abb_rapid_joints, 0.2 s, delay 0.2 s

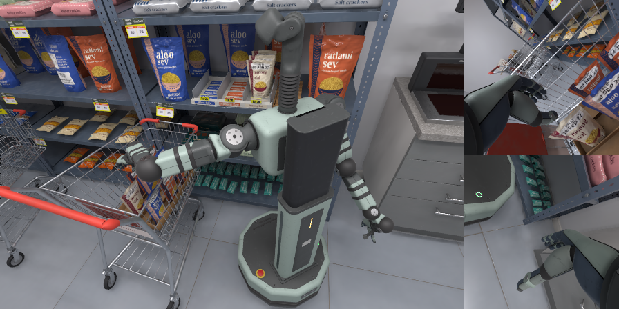R joints -16 12 8 44 17 84 28, -214 -354 447, -19 -13 -97, 94 -30 -14, 81, tips 13 -10 103, 18 89 104, 3 90 105, -11 90 102. L joints 125 92 40 89 32 29 -61, 460 628 795, 17 13 -98, -72 -66 -21, 38, tips 12 -14 104, 18 -64 105, 4 -64 105, -11 -65 102. Torso joints 639. Base. Camera -583 460 1631, 70 -26 -67, -41 -91 -8
T_ROB_R: MoveAbsJ [-16.3,12.3,8.3,43.6,16.9,84.1,28.4], vmax, fine, tool0;
T_ROB_R: g_MoveTo 80.6;
T_ROB_R: Set_thumb [12.5,-10.4,103.3];
T_ROB_R: Set_index [17.7,89.0,104.3];
T_ROB_R: Set_middle [3.3,89.6,105.3];
T_ROB_R: Set_ring [-10.5,89.9,102.2];
T_ROB_L: MoveAbsJ [124.6,91.5,40.1,88.6,32.3,29.0,-61.5], vmax, fine, tool0;
T_ROB_L: g_MoveTo 37.6;
T_ROB_L: Set_thumb [12.5,-14.1,104.1];
T_ROB_L: Set_index [18.0,-64.2,105.5];
T_ROB_L: Set_middle [3.6,-64.4,104.9];
T_ROB_L: Set_ring [-10.6,-65.1,102.0];
Set_torso [638.8];
Set_base [0.0,0.0,0.0];

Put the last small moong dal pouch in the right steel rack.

T_ROB_R: MoveAbsJ [-16.3,12.3,8.3,43.5,16.8,84.1,28.4], vmax, fine, tool0;
T_ROB_L: MoveAbsJ [115.6,84.3,32.4,77.2,20.3,21.8,-53.9], vmax, fine, tool0;
T_ROB_L: g_MoveTo 37.8;
T_ROB_L: Set_thumb [12.6,-13.9,104.1];
T_ROB_L: Set_index [18.0,-64.2,105.4];
T_ROB_L: Set_ring [-10.5,-65.2,101.9];
Set_base [0.3,0.0,0.0];
